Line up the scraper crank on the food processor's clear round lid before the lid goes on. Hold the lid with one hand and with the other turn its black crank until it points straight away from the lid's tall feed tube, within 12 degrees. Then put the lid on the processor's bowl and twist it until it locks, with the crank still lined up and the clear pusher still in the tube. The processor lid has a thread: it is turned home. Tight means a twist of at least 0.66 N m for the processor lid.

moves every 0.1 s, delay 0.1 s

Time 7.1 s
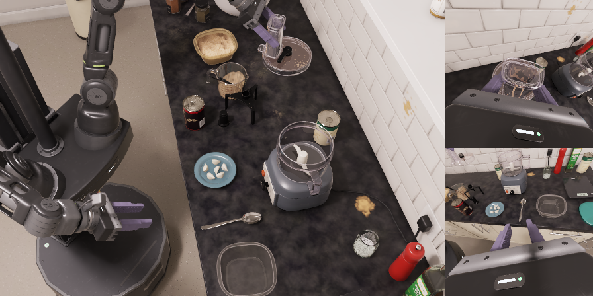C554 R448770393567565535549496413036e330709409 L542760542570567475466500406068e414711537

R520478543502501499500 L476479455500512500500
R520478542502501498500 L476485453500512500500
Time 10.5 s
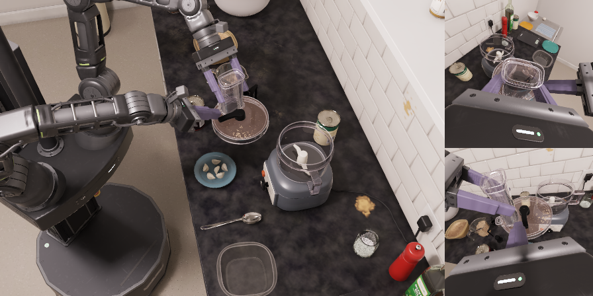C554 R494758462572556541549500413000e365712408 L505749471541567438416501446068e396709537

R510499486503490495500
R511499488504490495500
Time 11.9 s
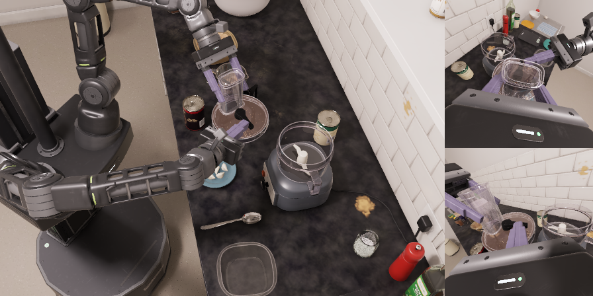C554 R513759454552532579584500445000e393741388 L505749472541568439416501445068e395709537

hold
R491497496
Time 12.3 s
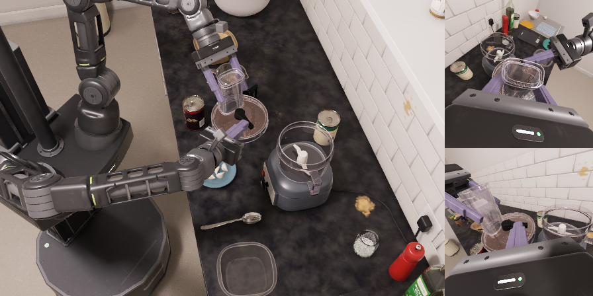C554 R511758454552531579584500445000e392741387 L504749471540568438416500446068e395709537

R479486475500501500500 Le499499496
R485490484 Le497497491
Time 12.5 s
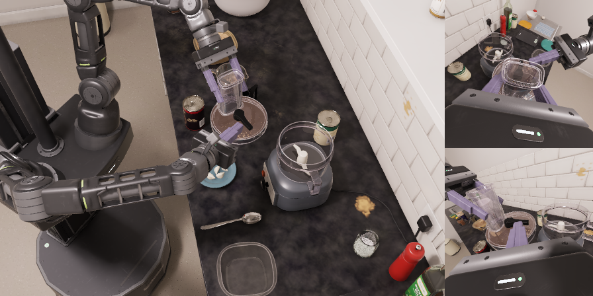C554 R507756449552531579583500445000e387739384 L504749471539567437415500447068e396709537

R494496495 Le496496488
Le496496487
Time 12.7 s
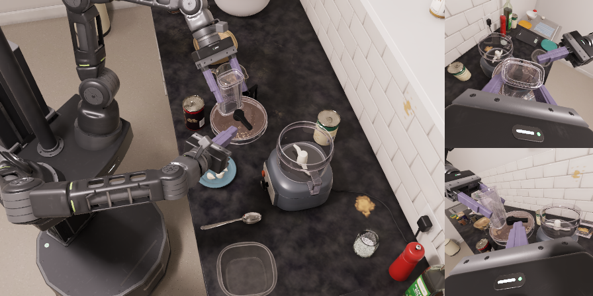C554 R504754445553531579583500444000e383737382 L504749471539567437415500447068e395709535

Le497496486
Le497496485
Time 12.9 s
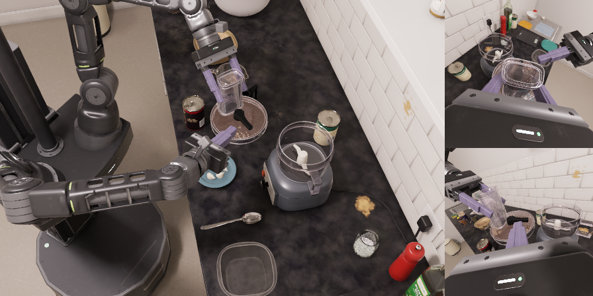C554 R504754445553531579583500444000e384737382 L504749471539567437415500447068e394708532

Le497497483
Le497497483
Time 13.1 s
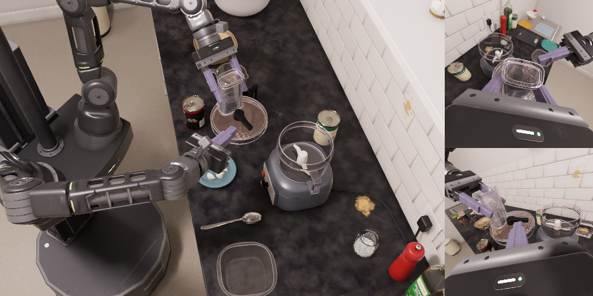C554 R504754445553531579583500444000e384737382 L504749471539567437415500447068e394707529

Le497497482
Le498498481
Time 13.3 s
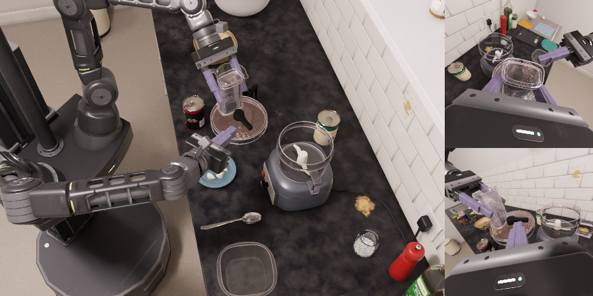C554 R504754445553531579583500444000e384737382 L504749471539567437415500447068e393706525

L498499500e498498479
Le499498478
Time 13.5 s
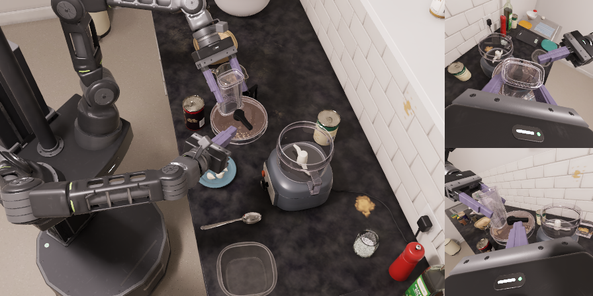C554 R504754445553531579583500444000e384737382 L504749471539567437415500447068e393706521

Le500499477
Le501500475
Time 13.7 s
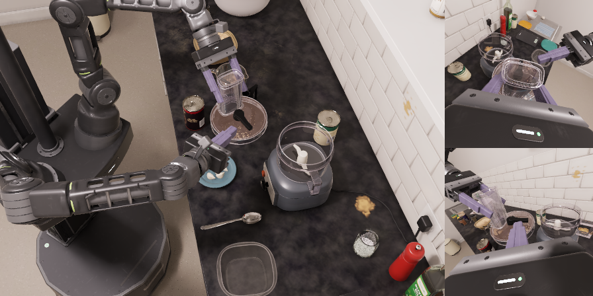C554 R504754445553531579583500444000e384737382 L504749471539567437415500447068e392705516

R498499499 Le502501474
R488498490499502501500 L505496497500497500500e505501480
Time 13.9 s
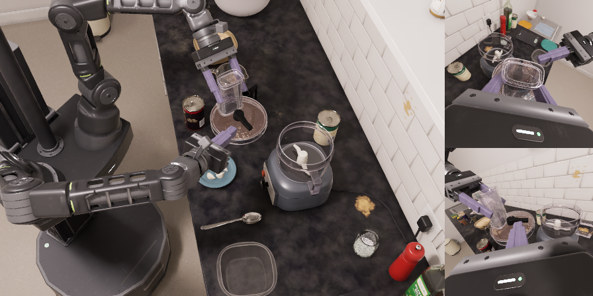C554 R504754445553531579583500444000e384737382 L504749471539567437415500447068e392705510

R474497479499505502500 L515493492500494500500e508501489
R465497474499507502500 L524490487500491499500e512501493
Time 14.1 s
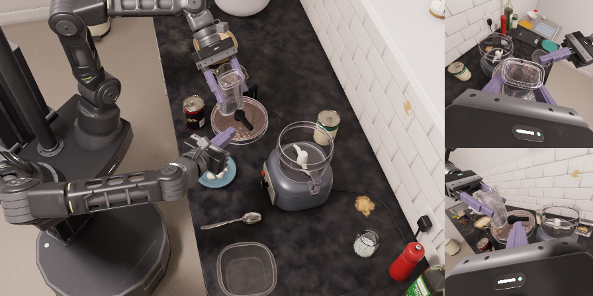C554 R502754443554532578582501443000e381736382 L505749470540567438416499446068e393706505

R464500474498508503500 L532489484499487499500e516501490
R469501477498507503500 L538490482499485499500e520502485
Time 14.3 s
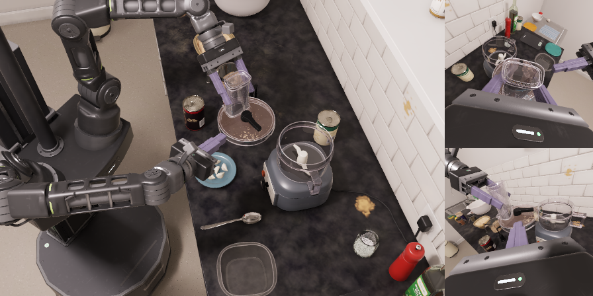C554 R495753437558533575579501438000e371731379 L511747467544568441420500440068e396706504

R475501482499505502500 L542493481500484499500e523505479
R483501489500503501500 L544496480500483499500e525509472
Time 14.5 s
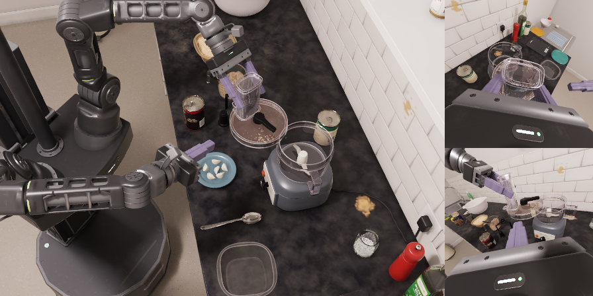C554 R488754432562536570575502434000e361726380 L519745463550567446427499432068e401706500

R493500497500501501500 L543498480499483499500e526513466
L541501481499484499500e526516465
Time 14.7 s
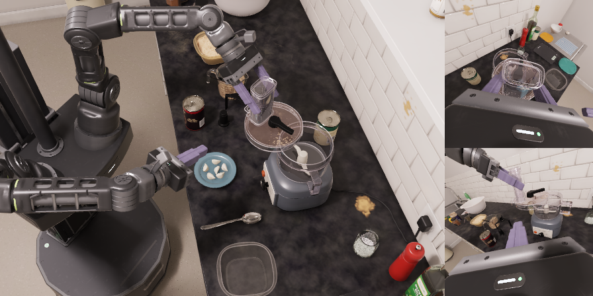C554 R484754429563536568573502431000e356725380 L529745459556568453436500423068e407708494

L537503483500485498500
L529504487500488498500
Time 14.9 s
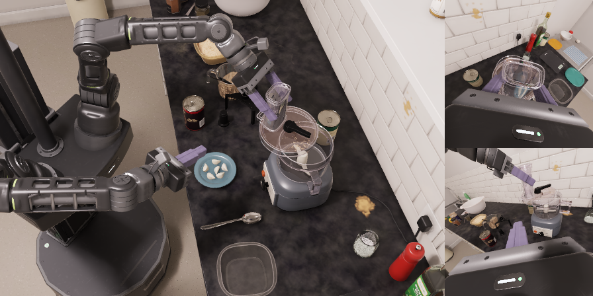C554 R484754429563537568573503431000e356724380 L538745454562568460446499416068e413712486

L521503491500491499500
R498499501 L512501495499495499500
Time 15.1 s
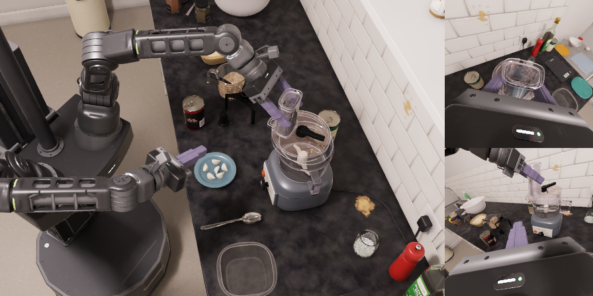C554 R484754429563537568573503431000e356724381 L545747451566567466454500411068e417716480

hold
hold
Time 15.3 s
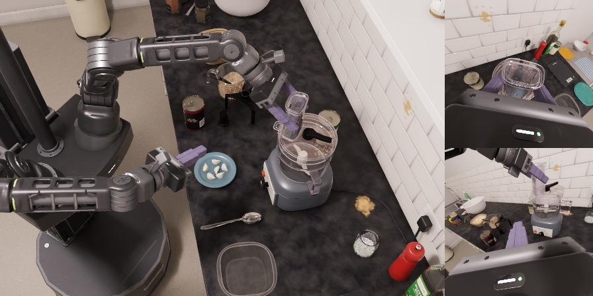C554 R484754429563537568573503431000e356724381 L549748449567567469458500409068e420718477

hold
hold
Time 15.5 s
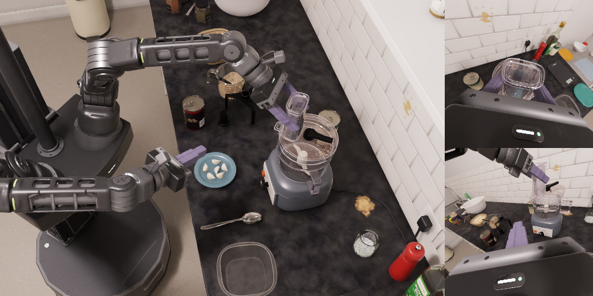C554 R484754429563537568573503432000e356724381 L549748449567567469458500409068e420718477

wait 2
R500500501 L499498502
hold
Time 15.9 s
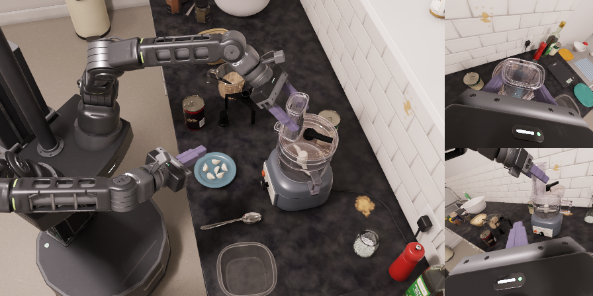C554 R484754429563537568573503432000e356724380 L549748449567567469458500409068e420718477

hold
R499499501
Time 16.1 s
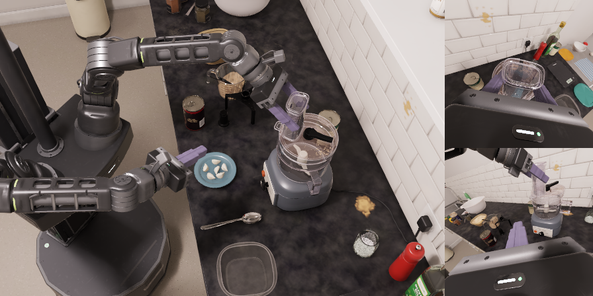C554 R484754429563537569573503432000e357725380 L549748450567567469458500409068e420718477

hold
L499499501
L498501501
L497503502
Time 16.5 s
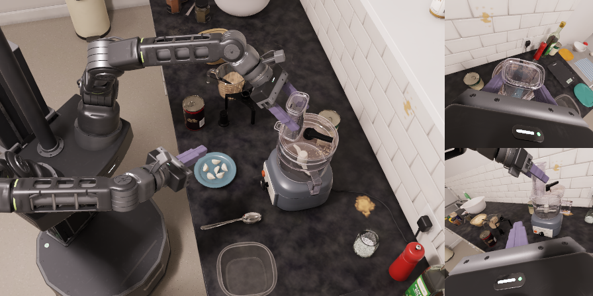C554 R484754429563537569573503432000e357724380 L549748450567567469458500409068e420718477

L497504503
L498504502
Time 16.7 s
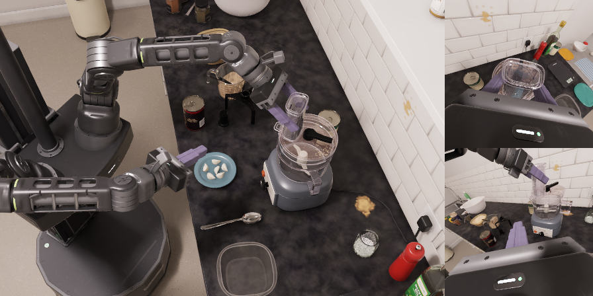C554 R484754429563537569573503432000e357724380 L549749450567567469458500409068e419718477

L499504501
L499505501
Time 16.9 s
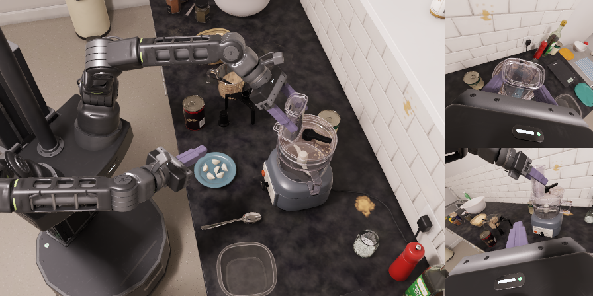C554 R484754429563537569573503432000e357724380 L548750450568567469458500409068e419718477

L499504501
L499503500
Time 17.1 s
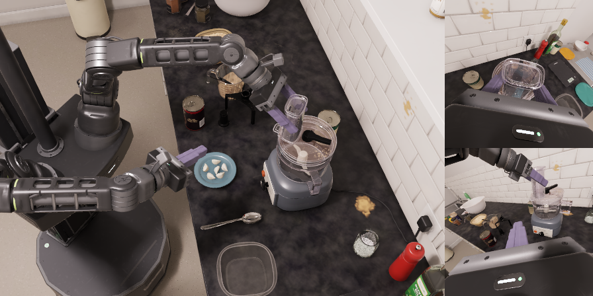C554 R484754429563537568573503432000e357724380 L548751450567567469458500409068e419718477

L498504501
L498504501
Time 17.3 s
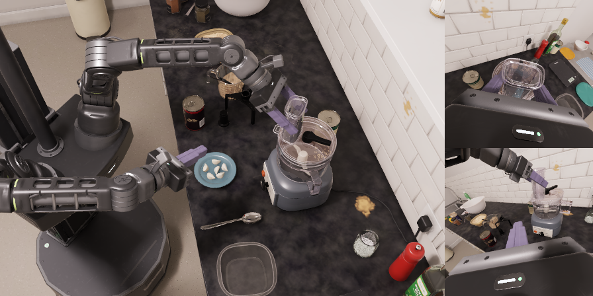C554 R484754429563537568573503432000e357724380 L549752450567567469458500409068e419718477

L499503501500500500500
L499504500
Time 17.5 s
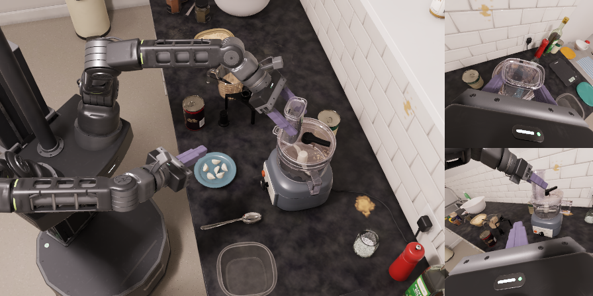C554 R484754429563537568573503432000e357724380 L548754450567567469458500409068e418717477

L499504500
L499504501
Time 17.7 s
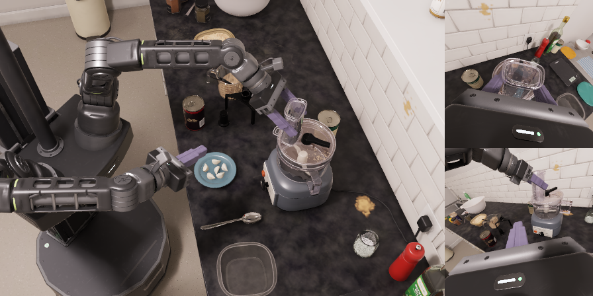C554 R484754429563537568573503432000e357724380 L548755450567567469458500409068e418718477

L499506501
L500508501
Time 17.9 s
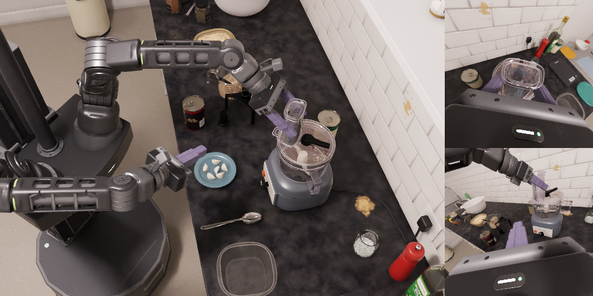C554 R484754429563537569573503432000e357724380 L548755450567567468458499409068e418717477

L500499501
hold
hold
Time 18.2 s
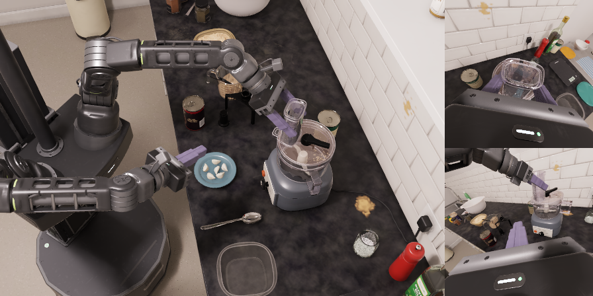C554 R484754429563537568573503432000e357725380 L548755450567567468458499409068e419718477

hold
hold
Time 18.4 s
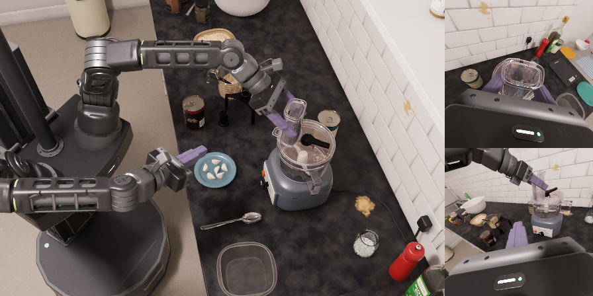C554 R484754429563537569573503432000e357725380 L548755450567567468458499409068e418718477

hold
L499498500501496500500
L499496500501492500500
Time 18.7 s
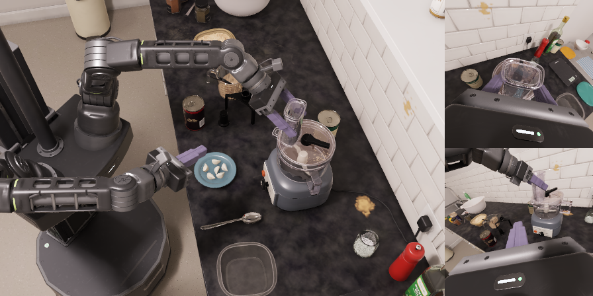C554 R484754429563537569573503432000e357725380 L548755450567567468458499409068e418718477

L499493499501490500500
L499491499501490500500
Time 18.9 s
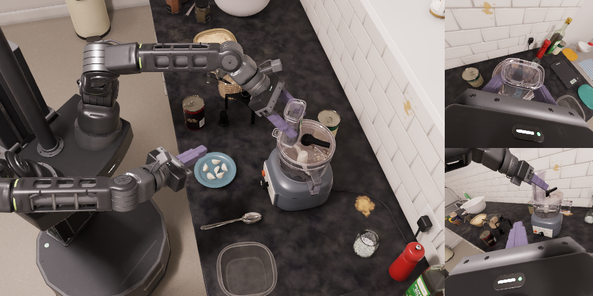C554 R484754429563537568573503432000e357725380 L548755450569567472463499407068e417719474

L498491500501490499500
L498492500501489499500
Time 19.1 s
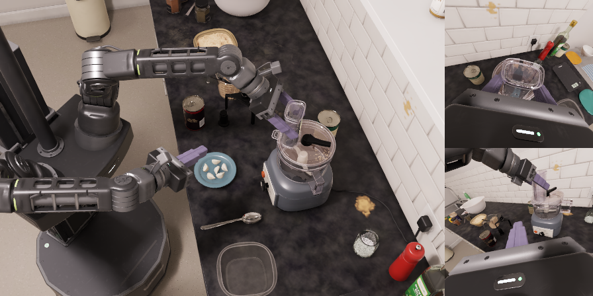C554 R485754429563537569573503432000e357725380 L548755449570567477470499405068e416721471

L499498499500489499500
L500500500500490499500
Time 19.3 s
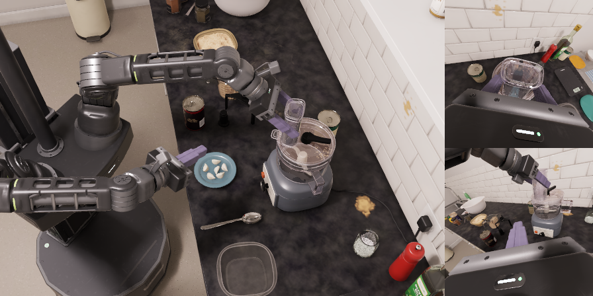C554 R484754429563537569573503432000e357724380 L548753448572567483477500403068e416723467

L500502501500490500500e503522477
L500503501501491500500e507536467
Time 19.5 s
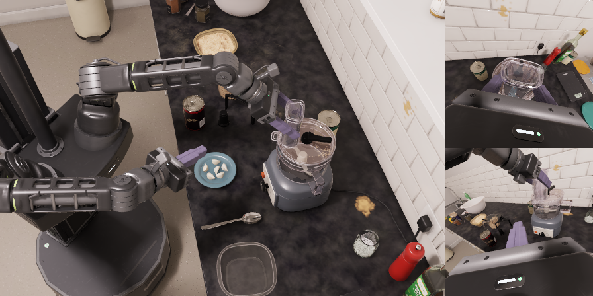C554 R484754429563537568573503432000e357724380 L548753448573567488485499401068e416726464

L500505500502494499500e505532473
L499507501502496499500e501518486
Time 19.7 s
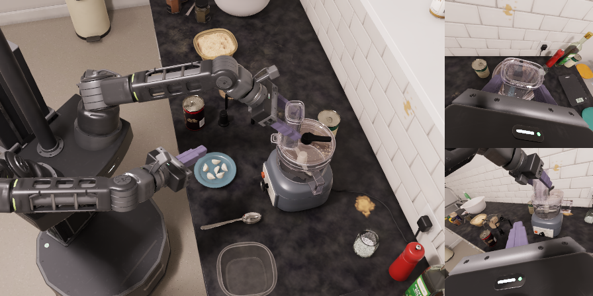C554 R484754429563537568573503432000e357724380 L548754447573568492491498400068e417733457

L499504504501498499500e500508494
hold
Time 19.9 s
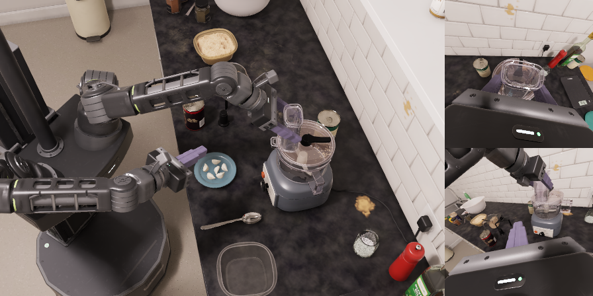C554 R484754429563537569573503432000e357724380 L547755447574567495494500400068e417737454

hold
L499503504500502500500
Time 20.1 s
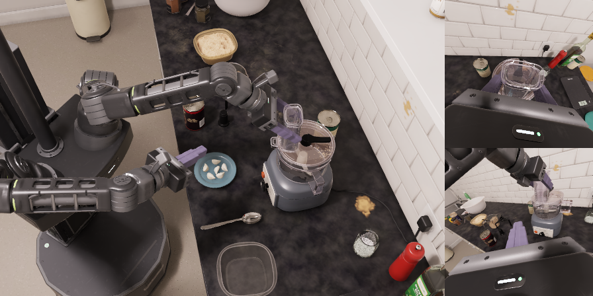C554 R484754429563537568573503432000e357724380 L547755447574567495494500400068e417737454

L499504503500505500500
L499505504500507500500
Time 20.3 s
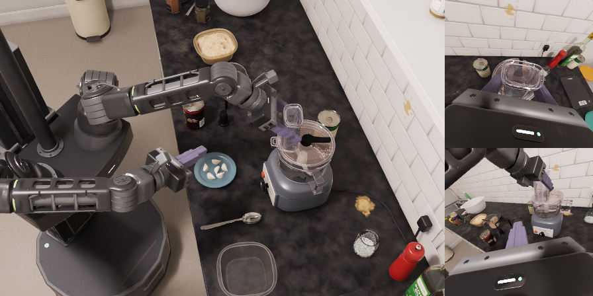C554 R484754429563537569573503432000e357724380 L547755447574567494492500400068e417736454

L499505504500509500500
L499505505500510500500
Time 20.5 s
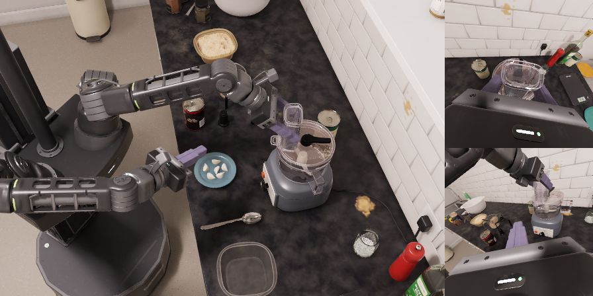C554 R484754429563537569573503432000e357724380 L547755447574567490487500401068e417734456

L499506505500511500500
L500506505500511500500
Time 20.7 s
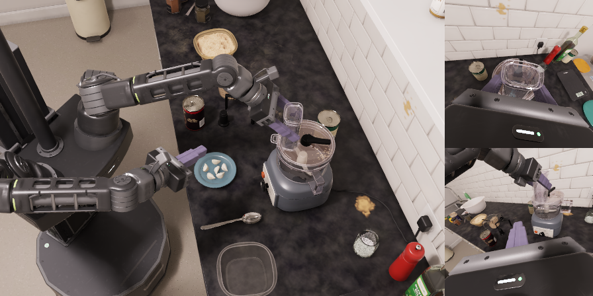C554 R484754429563537569573503432000e357724380 L548755448573567485479500402068e417732458

L500506505500511500500
L500506505500511500500
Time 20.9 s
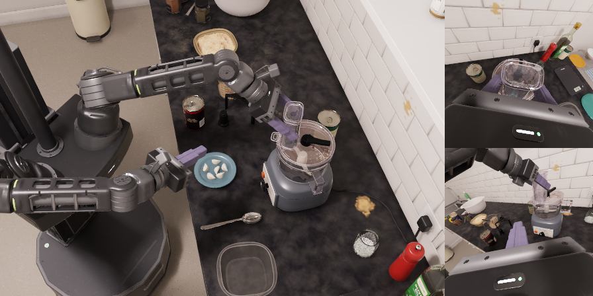C554 R484754429563537569573503432000e357725380 L548755448571567479472500404068e417729461

L500506504500511500500
L500506504500512500500
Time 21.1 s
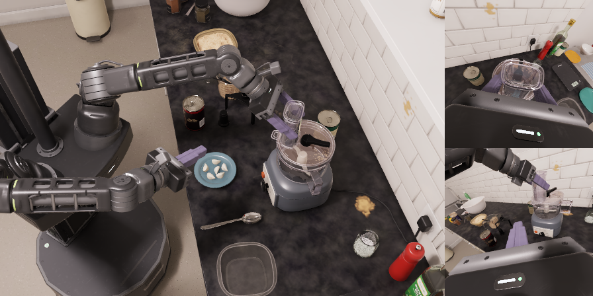C554 R484754429563537569573503432000e357725380 L548755449569567473464500407068e418726464

L500506504500512500500
L500506504500511500500
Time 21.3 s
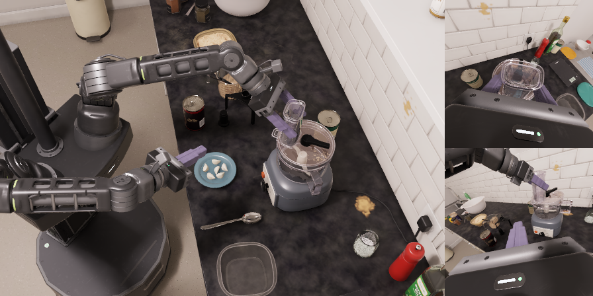C554 R484754429563537569573503432000e357725380 L548755449567567468457500410068e419724468

L500506504500510500500
L500507504500508501500e507486527
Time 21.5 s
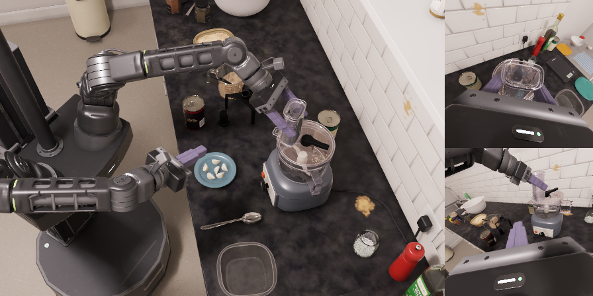C554 R484754429563537569573503432000e357725380 L548755450565567463450500413068e421722471

L500506503500507500500e505481536
L499505502e503488526
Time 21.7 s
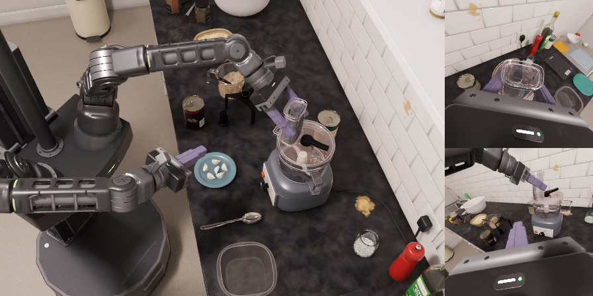C554 R484754429563537569573503432000e357725380 L549755450563567460446500416068e422720476

Le502496511
hold
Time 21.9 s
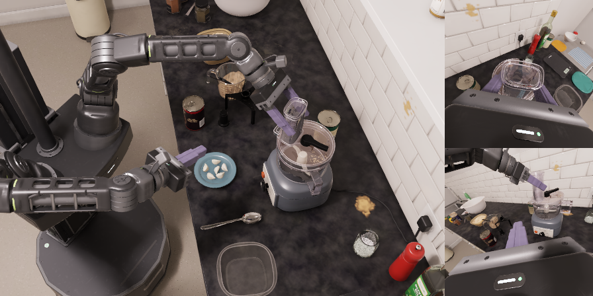C554 R484754429563537569573503432000e357725380 L549755450562567459444500417068e423717481

hold
L499502501500501500510
